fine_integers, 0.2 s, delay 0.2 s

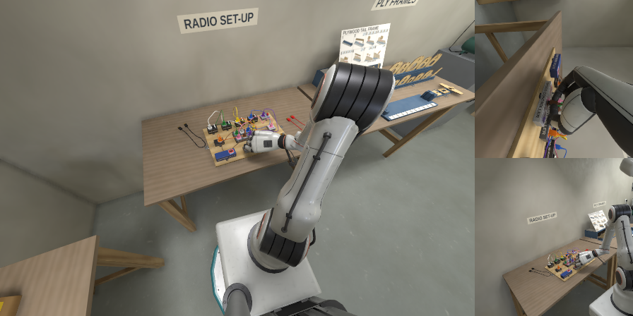R 564 -90 40, 78 9 -62, -4 99 10, 0, tips 23 52 153, 26 80 156, 9 64 89, -15 61 80, -31 59 72. Base. Camera 11 138 715, 57 -14 -81, -25 -97 0
56357,-9008,4039,160,22387,1362,0,2284,5160,15350,2610,7960,15613,937,6367,8897,-1459,6124,7957,-3131,5905,7240,0,0,0

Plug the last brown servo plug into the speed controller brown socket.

56468,-9039,3492,50,22399,1406,0,2834,7348,14264,3045,5772,14334,935,6369,8888,-1466,6160,7978,-3029,5905,7270,11,0,-1
